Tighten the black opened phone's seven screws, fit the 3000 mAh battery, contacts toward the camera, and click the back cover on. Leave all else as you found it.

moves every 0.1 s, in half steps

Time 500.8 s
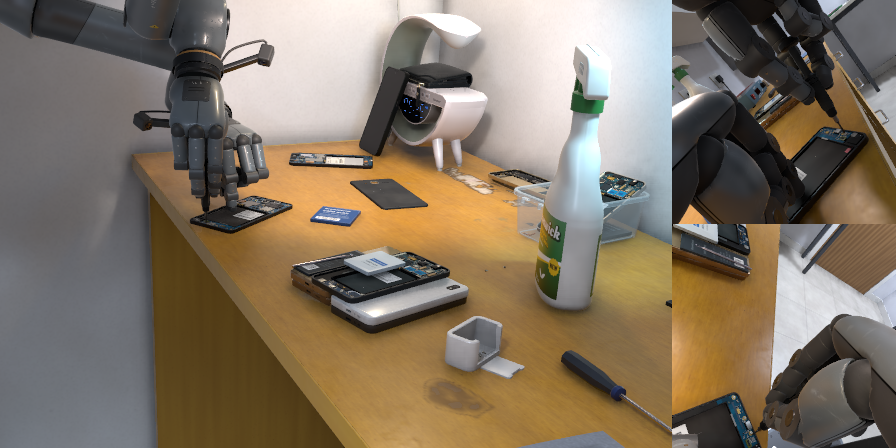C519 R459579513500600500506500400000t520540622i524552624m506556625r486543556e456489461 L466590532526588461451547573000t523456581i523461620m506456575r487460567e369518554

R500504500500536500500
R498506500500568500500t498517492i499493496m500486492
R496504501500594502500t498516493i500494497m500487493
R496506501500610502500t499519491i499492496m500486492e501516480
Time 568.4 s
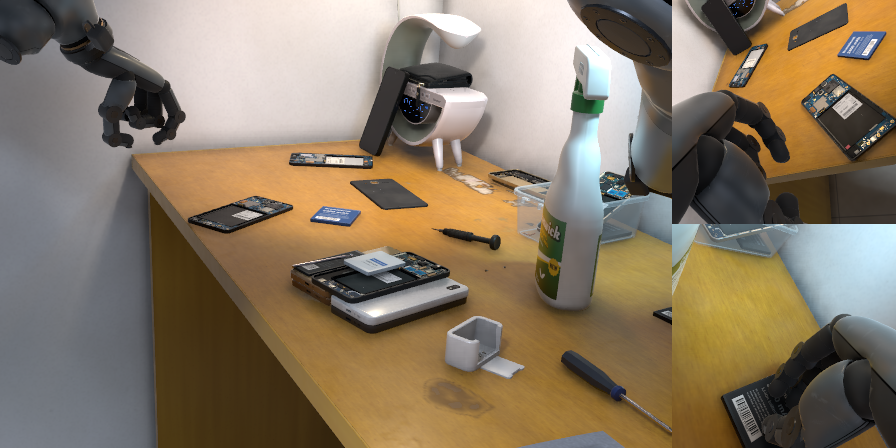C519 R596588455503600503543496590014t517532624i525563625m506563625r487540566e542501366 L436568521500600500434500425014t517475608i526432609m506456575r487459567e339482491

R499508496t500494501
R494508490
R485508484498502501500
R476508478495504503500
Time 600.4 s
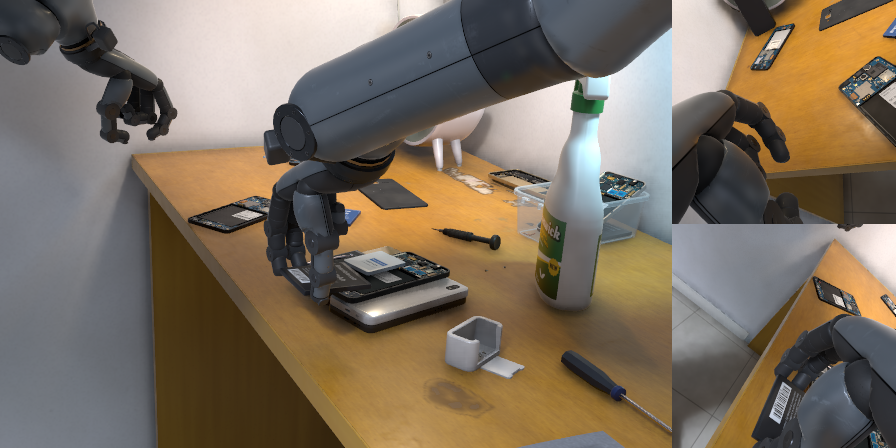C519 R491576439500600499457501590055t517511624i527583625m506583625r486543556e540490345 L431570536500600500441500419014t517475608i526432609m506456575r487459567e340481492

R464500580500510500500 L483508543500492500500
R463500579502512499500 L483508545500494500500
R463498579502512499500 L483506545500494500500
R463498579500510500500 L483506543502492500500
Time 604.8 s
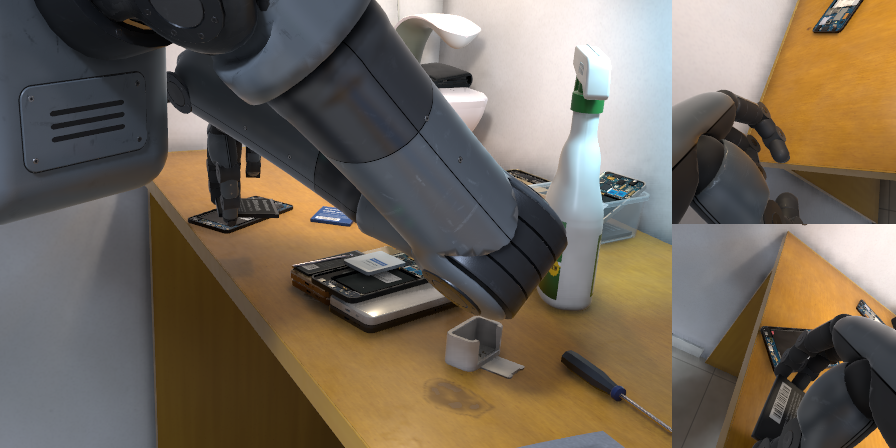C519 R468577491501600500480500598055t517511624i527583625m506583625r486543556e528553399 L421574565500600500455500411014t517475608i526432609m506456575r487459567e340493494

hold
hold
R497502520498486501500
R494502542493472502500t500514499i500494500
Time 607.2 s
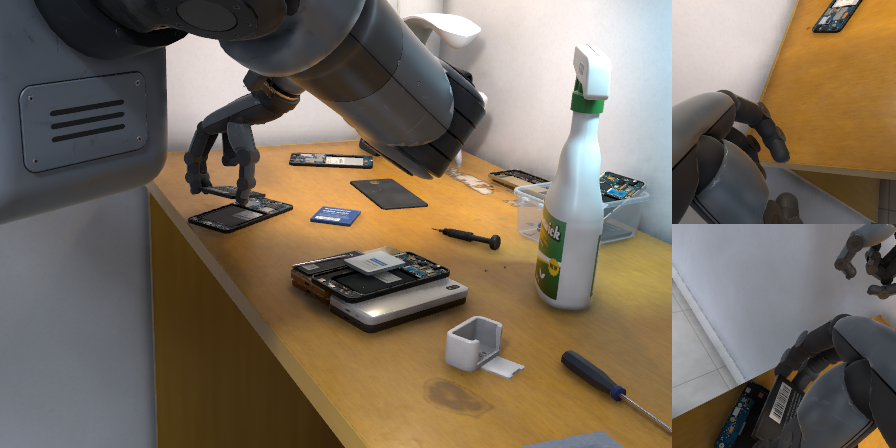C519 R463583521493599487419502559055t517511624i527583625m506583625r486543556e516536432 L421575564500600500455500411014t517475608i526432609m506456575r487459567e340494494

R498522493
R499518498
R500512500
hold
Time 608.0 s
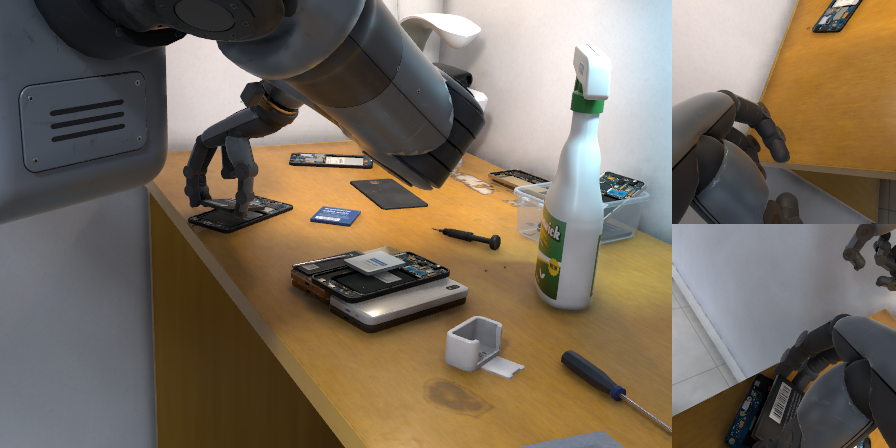C519 R463586520493599488419502559055t517511624i527583625m506583625r486543556e516538431 L421575564500600500455500411014t517475608i526432609m506456575r487459567e340494494

R501504502
R501506502
R501506502
R502504500500502500500
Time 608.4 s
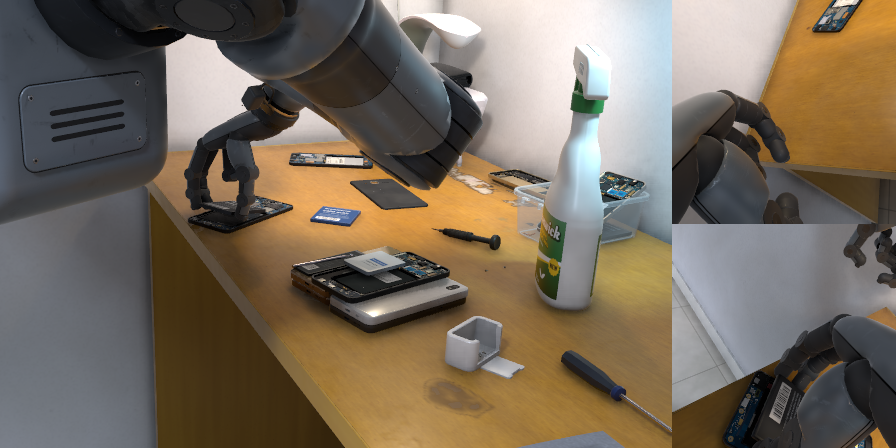C519 R463587521493599488419502559055t517511624i527583625m506583625r486543556e516538431 L421575564500600500455500411014t517475608i526432609m506456575r487459567e340494494

R500504500
R500504500
R500504500
R500504500
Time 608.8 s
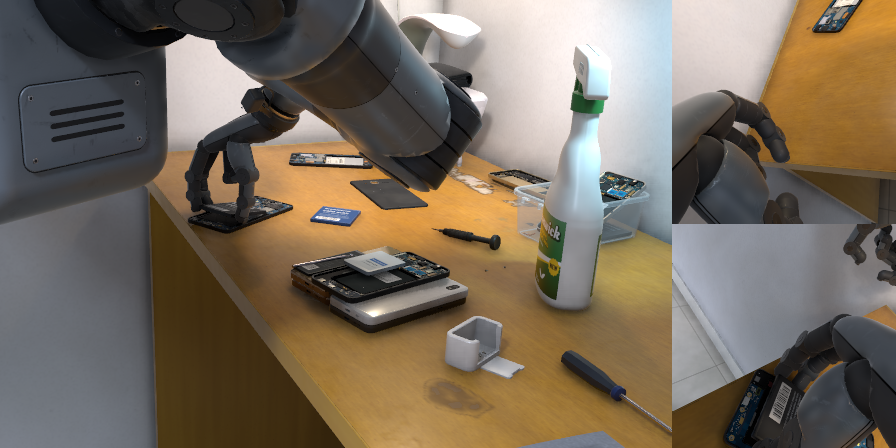C519 R463588521493599488420502560055t517511624i527583625m506583625r486543556e516538431 L421575564500600500455500411014t517475608i526432609m506456575r487459567e340494494

R500500500
hold
hold
hold
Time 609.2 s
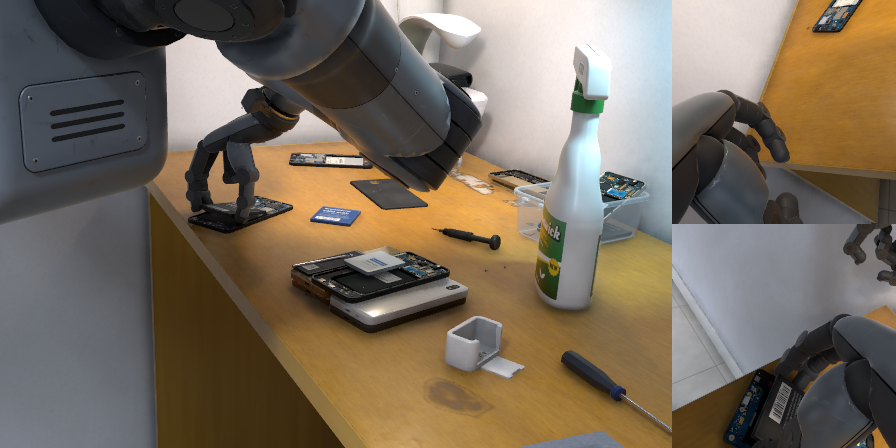C519 R463588521493599488420502560055t517511624i527583625m506583625r486543556e516539431 L421575564500600500455500411014t517475608i526432609m506456575r487459567e340494494

hold
hold
hold
hold
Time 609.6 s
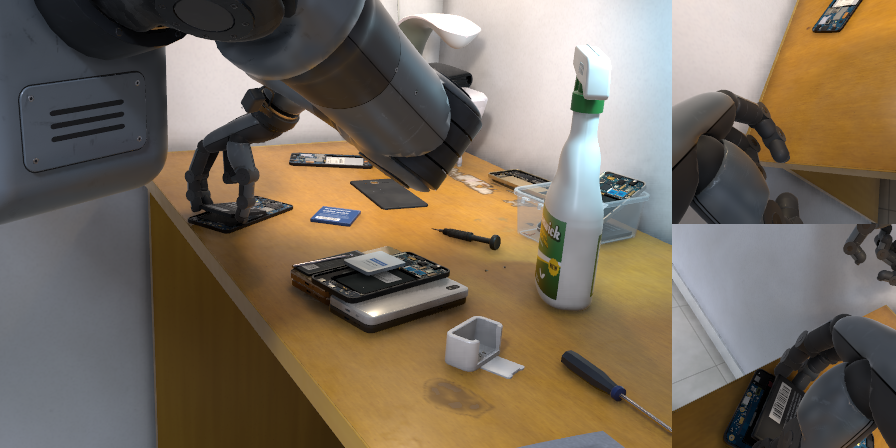C519 R463588521493599488420502560055t517511624i527583625m506583625r486543556e516538431 L421575564500600500455500411014t517475608i526432609m506456575r487459567e340494494

hold
hold
hold
hold
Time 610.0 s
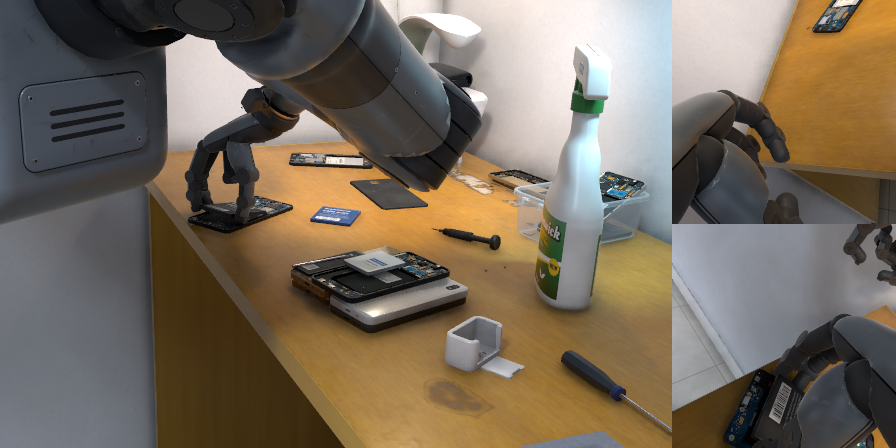C519 R463588521493599488420502560055t517511624i527583625m506583625r486543556e516538431 L421575564500600500455500411014t517475608i526432609m506456575r487459567e340494494

hold
Rt501513499i500494500
Rt500506500i500497500m500497500
Rt500499500i500501500m500501500
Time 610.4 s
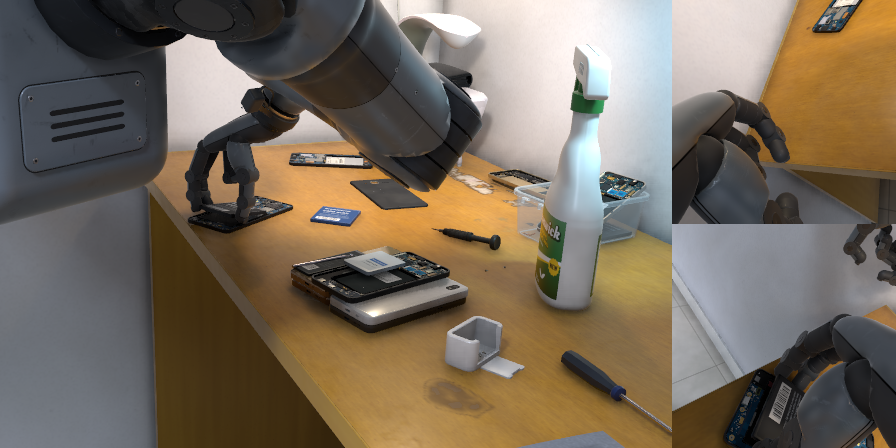C519 R463588521493599488420502560056t517510624i527583625m506583625r486543556e516538431 L421575564500600500455500411014t517475608i526432609m506456575r487459567e340494494

hold
Rt500499500i500502500m500502500
Rt500499500i500502500m500502500
Ri500501500
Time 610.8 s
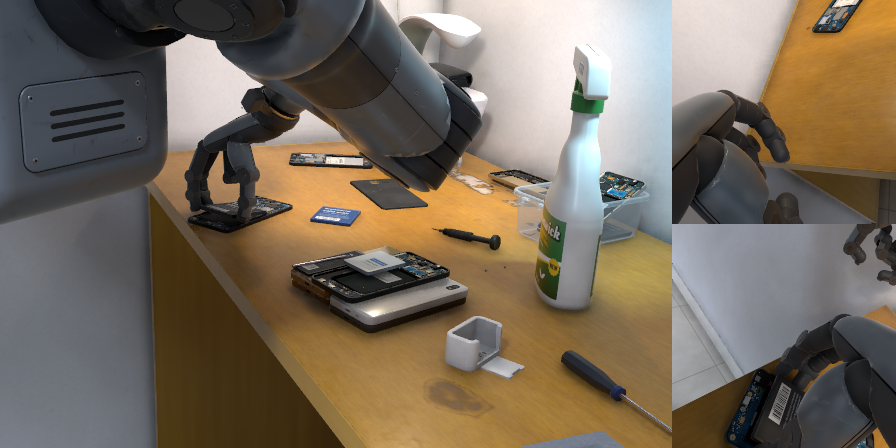C519 R463588521493599488420502560060t517508624i527585625m506584625r486543556e516538431 L421575564500600500455500411014t517475608i526432609m506456575r487459567e340494494

R500498500t500495500i500505500m500507500r500499502
R500496500m500508500r500498506
R500490500t500497500i500503500r500497507
R500484500m500501500r500498506
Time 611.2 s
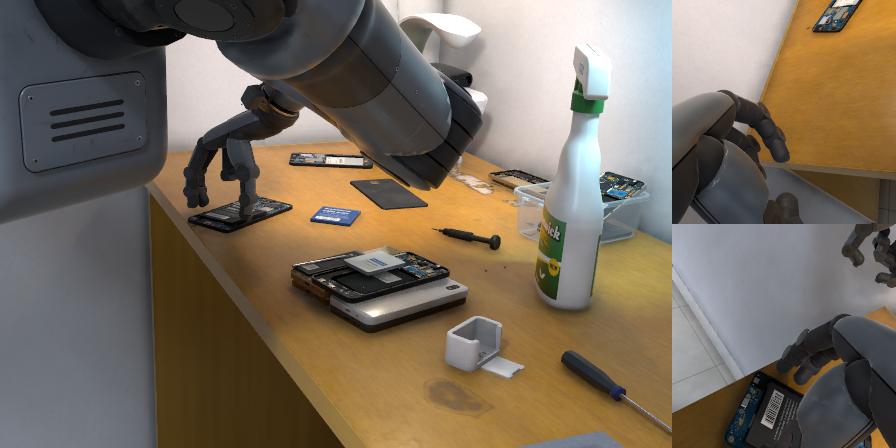C519 R463586521493599488420502560069t517504624i527589625m506591625r487540562e516538431 L421575564500600500455500411014t517475608i526432609m506456575r487459567e340494494

R507474504m500499500r500500505
R517466508m500498500
R530466513
R544472515r500500501
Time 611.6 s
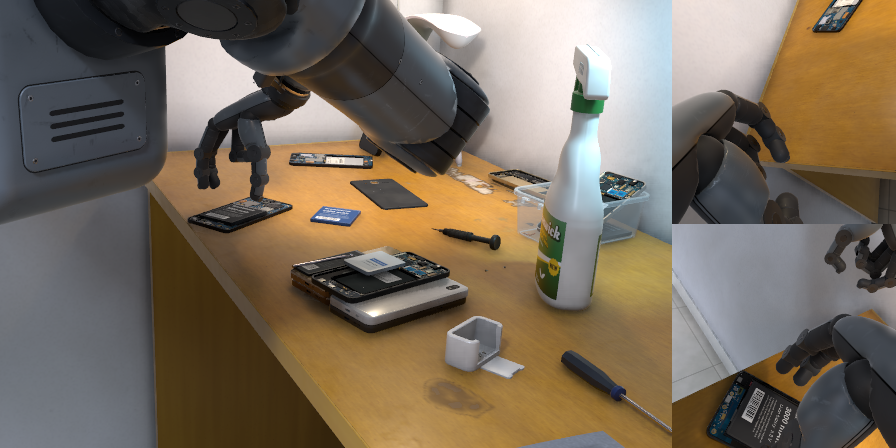C519 R466581523493599488420502560069t517504624i527589625m506590625r487541566e517535432 L421575564500600500455500411014t517475608i526432609m506456575r487459567e340494494

R538480511
R519492505
hold
hold
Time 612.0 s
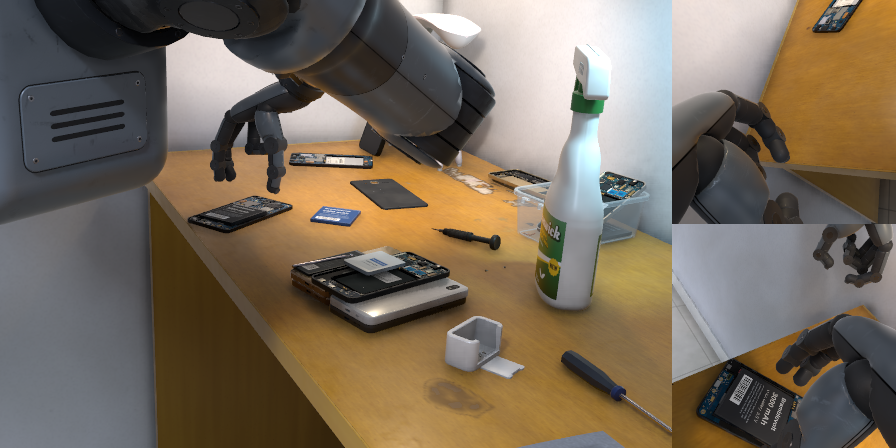C519 R471578524493599488420502560068t517504624i527589625m506589625r487540566e518533432 L421575564500600500455500411014t517475608i526432609m506456575r487459567e340494494

hold
Rt507503501i500504499m500501500
Rt534522499i502519496m500510500r500499508
Rt554547485i504536486m500529499r500511536
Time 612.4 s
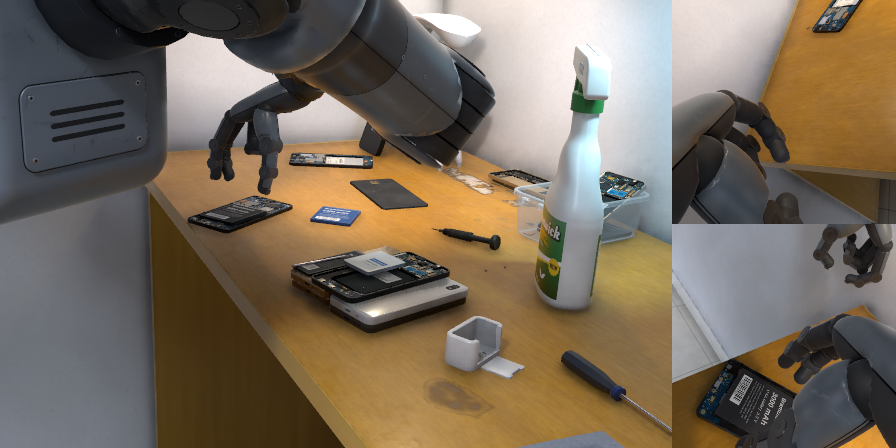C519 R471578524493599488420502560067t539515625i529601623m506596625r487539572e518533432 L421575564500600500455500411014t517475608i526432609m506456575r487459567e340494494

Rt548569466i505544477m500550487r496555552
Rt513575454i503529481m500549478r492597525
Rt489555464i502514489m500527484r492587497
Rt483528482i501506494m500510491
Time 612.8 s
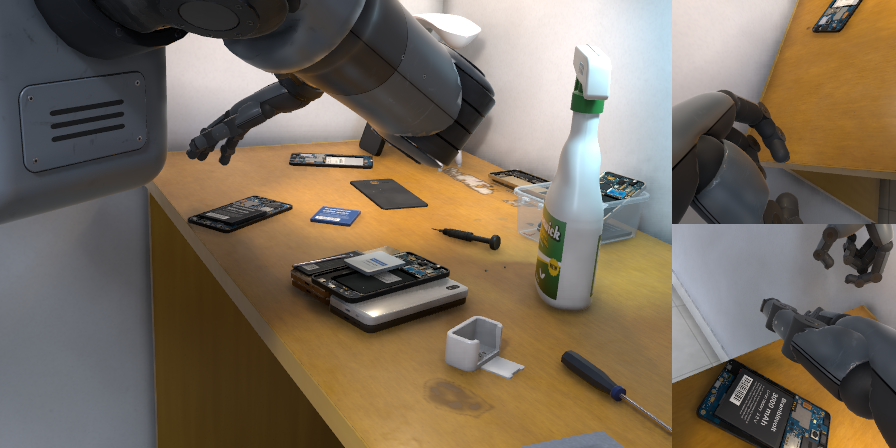C519 R471578524493599488420502560030t568596577i533638602m506647607r479633607e518533432 L421575564500600500455500411014t517475608i526432609m506456575r487459567e340494494

Rt492507496i500500501m500503497r499514489
Rt495494506i497476518m500482511r500496503
Rt491479512i494443528m500429516r505451517
Rt481466511i492423520m500402484r508411496
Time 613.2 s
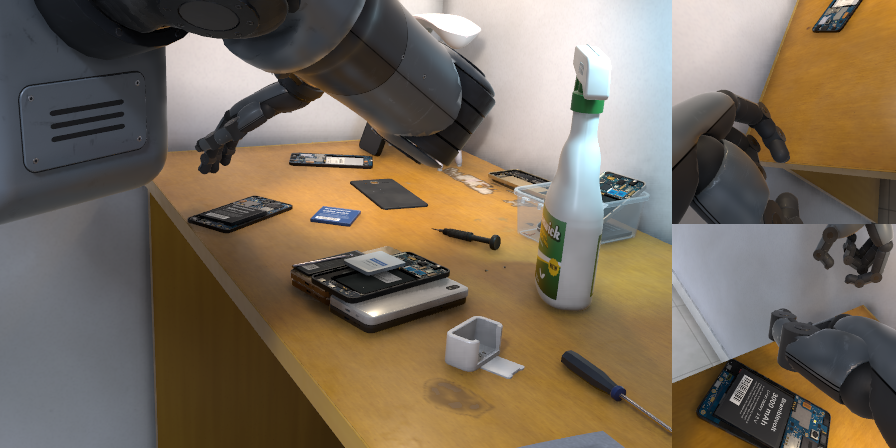C519 R471578524493599488420502560000t557588584i529602625m506600624r482608618e518533432 L421575564500600500455500411014t517475608i526432609m506456575r487459567e340494494

Rt470457502i494436506m500422456r507415459
Rt472465495i497462497m500466456r503453450
Rt480478494i499486497m500493479
Rt490492495i500498499m500499494
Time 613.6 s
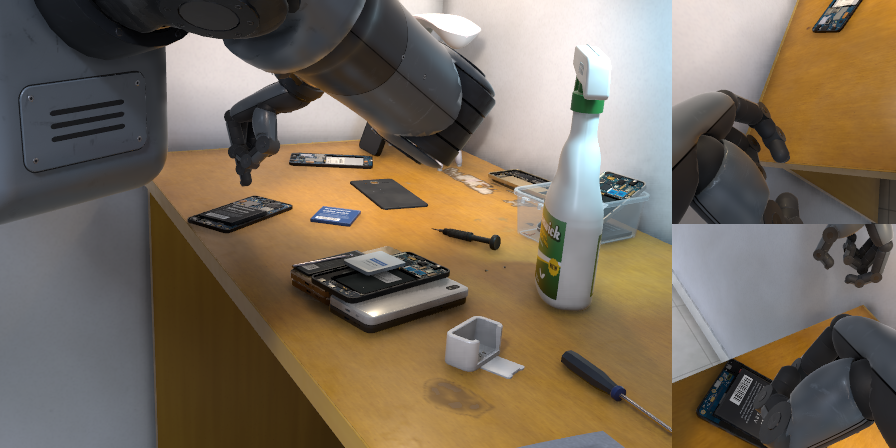C519 R471578524493599488420502560000t535548586i523543622m506544576r487540570e518533432 L421575564500600500455500411014t517475608i526432609m506456575r487459567e340494494

Rt491496495i500503501r500500496
R513508499514500510500t492497496i501506502
R532520495536502523500t492497496i501508503
R545536494544504529500t492497497
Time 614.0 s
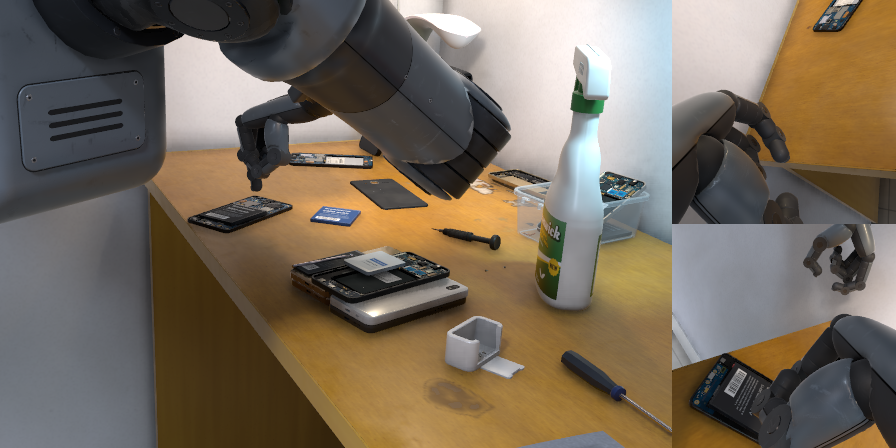C519 R475581524483598504421484559000t535546586i523539620m506544575r487540567e521539426 L420575565500600500455500411014t517475608i526432609m506456575r487459567e340494494

R540546495541504526500t492497496i501510504
R525540498527502517500t493496497i501511504
R508520500513502507500t493496496
hold
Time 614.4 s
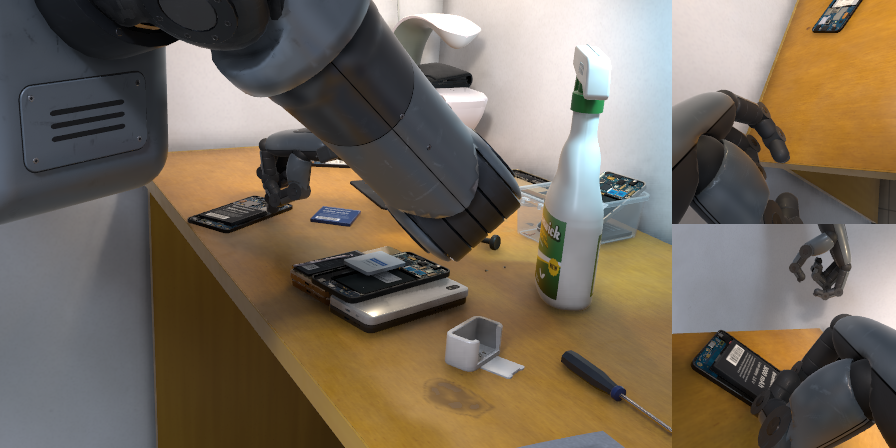C519 R479587525473594520425466556000t535545585i523538620m506544575r487540567e522548416 L421575564500600500455500411014t517475608i526432609m506456575r487459567e340494494

R500498500500500500500t493496497i501513505
hold
Rt494496497
R500502500
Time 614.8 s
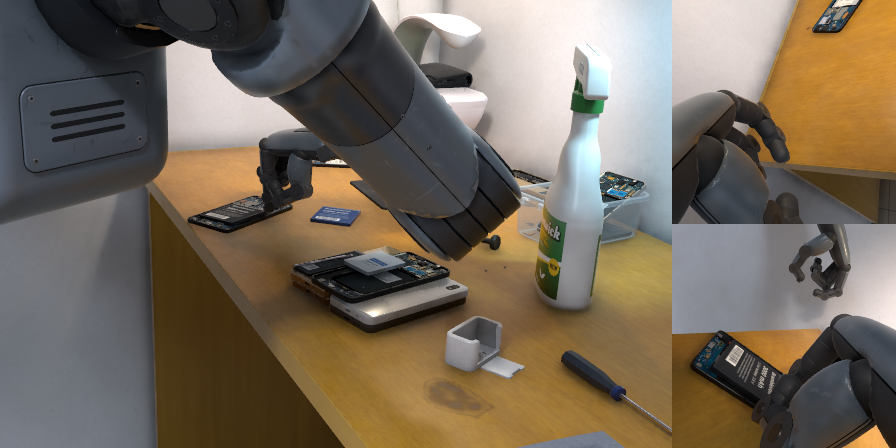C519 R479587525473594521425466556000t533541584i523544622m506544575r487540567e522548416 L421575564500600500455500411014t517475608i526432609m506456575r487459567e340494494

R500506500t496499497
R498506500t498500497
R496504501t498501498i500502500
R495502503i500501500
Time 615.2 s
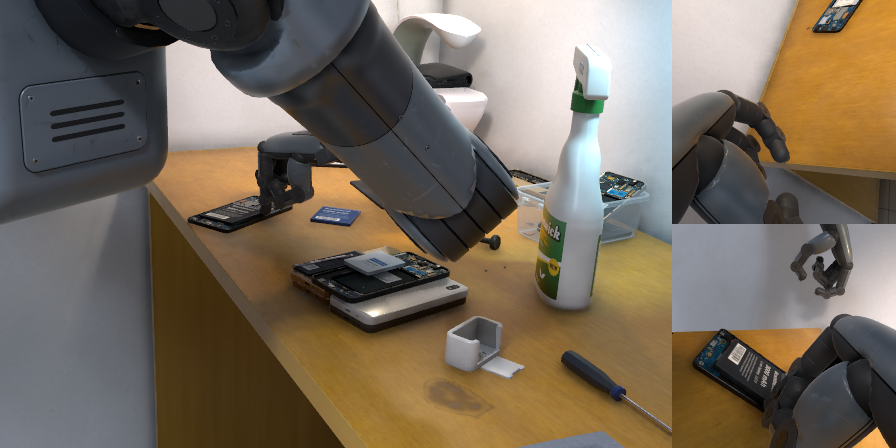C519 R478588525473594520425466556000t528541582i523547624m506544575r487540567e522548416 L421575564500600500455500411014t517475608i526432609m506456575r487459567e340494494

R495500503t498501499i500502501
R495498503
R493498502i500503501
R493498502t498502498i500501500
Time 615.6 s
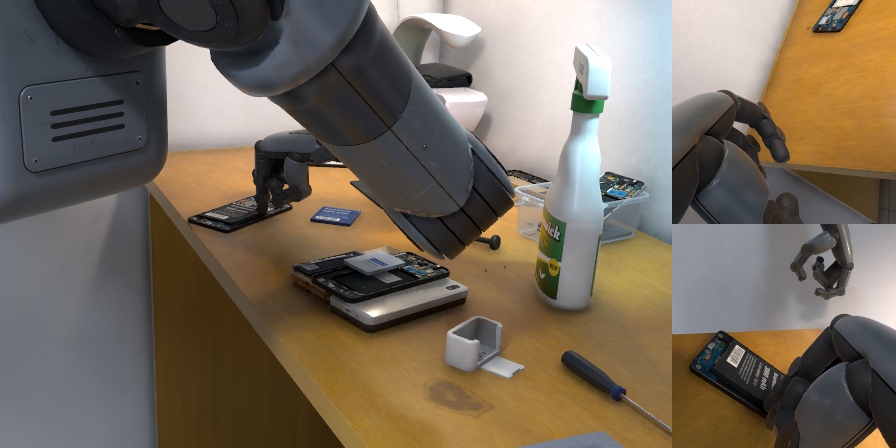C519 R477588525473594520425466556000t526542581i524548624m506544575r487540567e521548417 L421575564500600500455500411014t517475608i526432609m506456575r487459567e340494494

R495494503t498502499
R499486504
R503476503t500501499
R518468504
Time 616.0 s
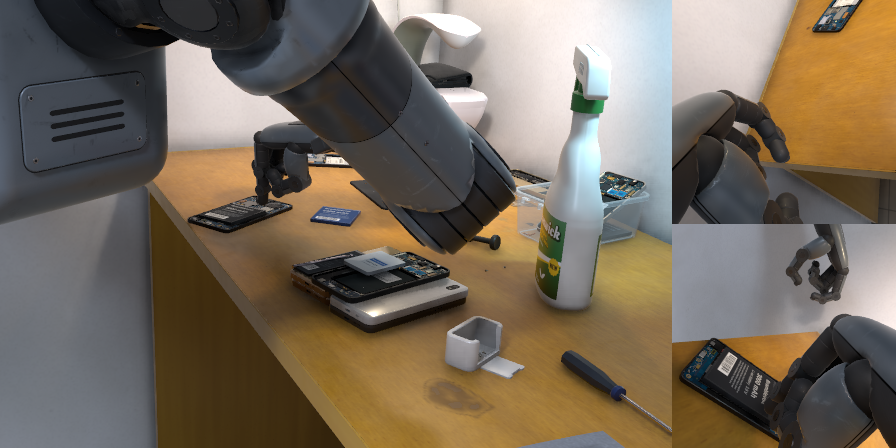C519 R478584526473594520425466556000t524542581i523547624m506544575r487540567e521547418 L421575564500600500455500411014t517475608i526432609m506456575r487459567e340494494

R533462510
R533470510
R518486504
R504496501
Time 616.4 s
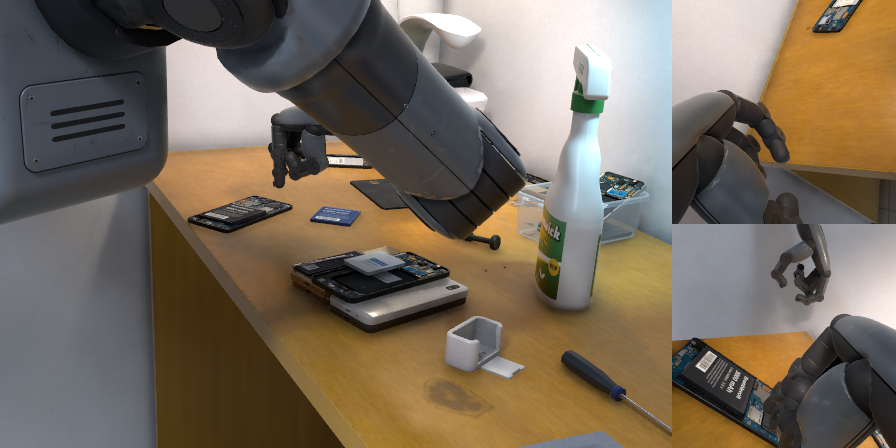C519 R483580528473594520425466556000t525542581i523547624m506544575r487540567e523544419 L421575564500600500455500411014t517475608i526432609m506456575r487459567e340494494

hold
hold
R492512492
R476530482
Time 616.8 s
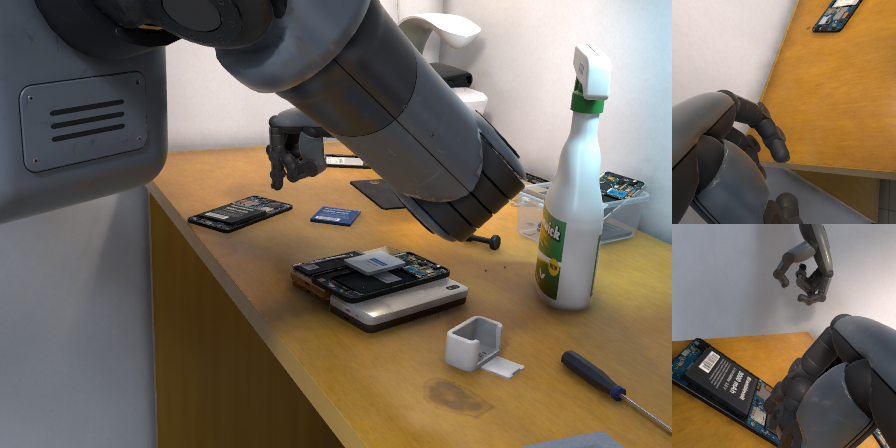C519 R481581527473594520425466556000t525542581i523547624m506544575r487540567e523545418 L421575564500600500455500411014t517475608i526432609m506456575r487459567e340494494

R474538479
R482530488
R493522494
R499516498
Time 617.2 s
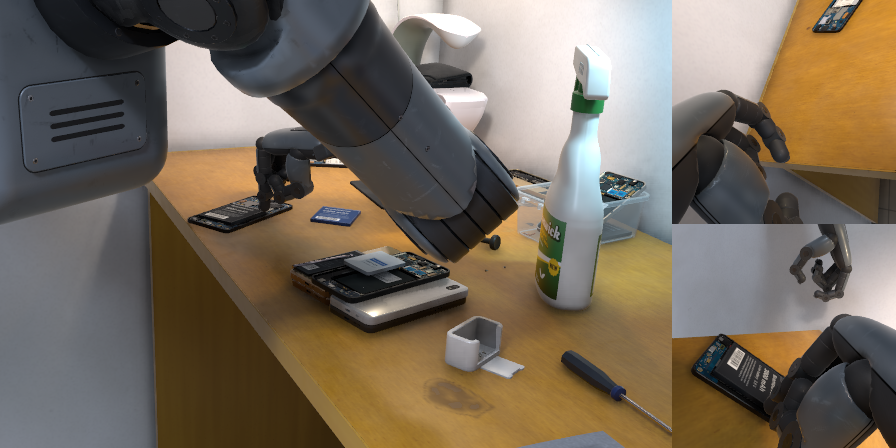C519 R478587524473594520425466556000t525542581i523547624m506544575r487540567e522548416 L421575564500600500455500411014t517475608i526432609m506456575r487459567e340494494

R500512500
R500508500
R498504501
hold
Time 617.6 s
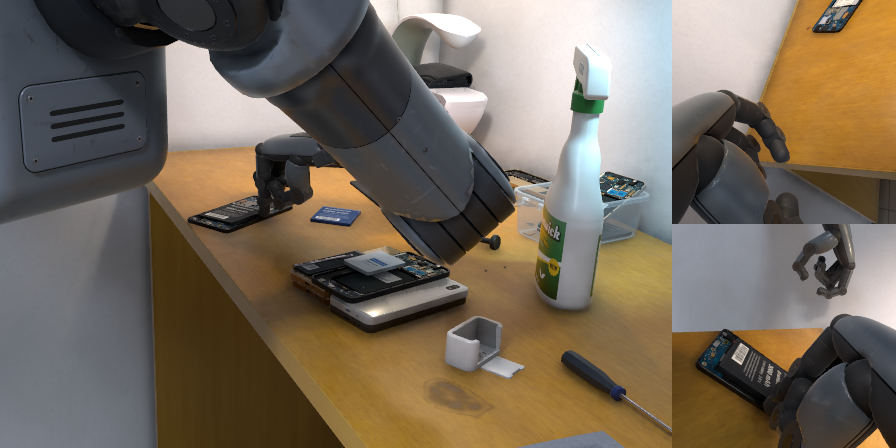C519 R478589525473594520425466556000t525542581i523547624m506544575r487540567e521549416 L421575564500600500455500411014t517475608i526432609m506456575r487459567e340494494

R495500503
R495500503
R495498503
R495498503
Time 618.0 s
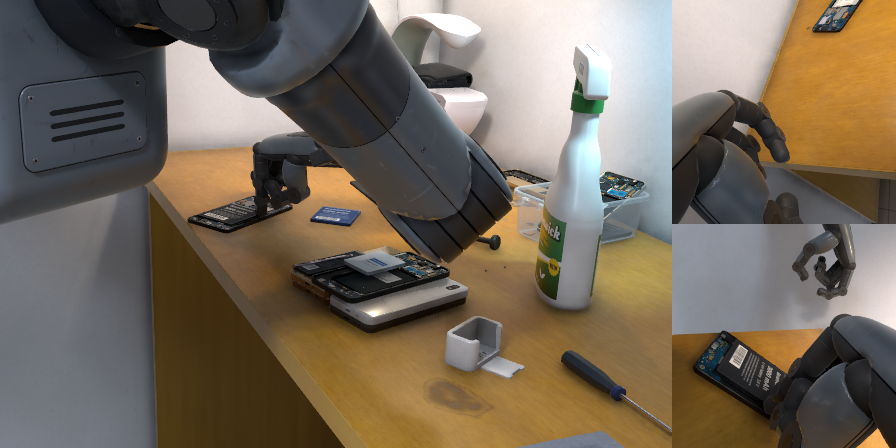C519 R477589525473594520425466556000t525542581i523547624m506544575r487540567e521549416 L421575564500600500455500411014t517475608i526432609m506456575r487459567e340494494

R495496503
R498492501
R501484502
R506476501
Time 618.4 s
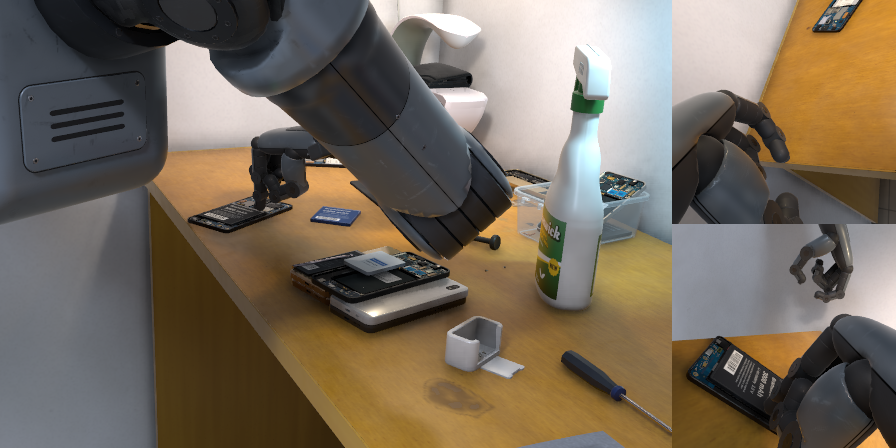C519 R477586526473594520425466556000t525542581i523547624m506544575r487540567e521548417 L421575564500600500455500411014t517475608i526432609m506456575r487459567e340494494

R518468504
R533464510e518476510
R531470509
R517486506
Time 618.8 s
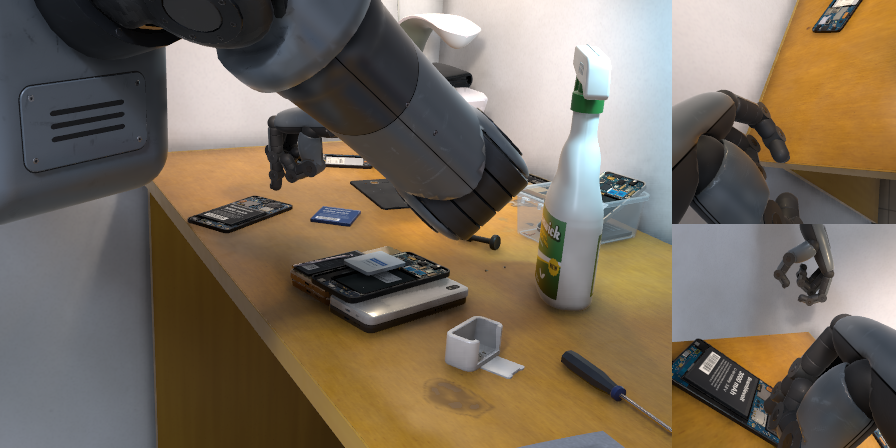C519 R482580527473594520425466556000t525542581i523547624m506544575r487540567e524544418 L421575564500600500455500411014t517475608i526432609m506456575r487459567e340494494

hold
hold
hold
Lt500501501i500498502m500500501
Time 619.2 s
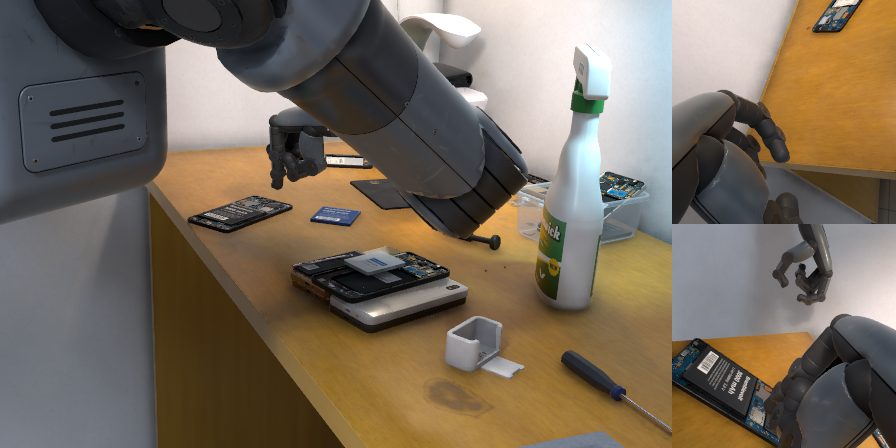C519 R482580528473594520425466556000t525542581i523547624m506544575r487540567e524544419 L421575564500600500455500411014t517475608i526432609m506456575r487459567e340494494

Lt500507509i501490511m500498514
Lt500517515i502475515m500484535
Lt500532513i503468511m500455546
Lt501526506i502474502m500447533
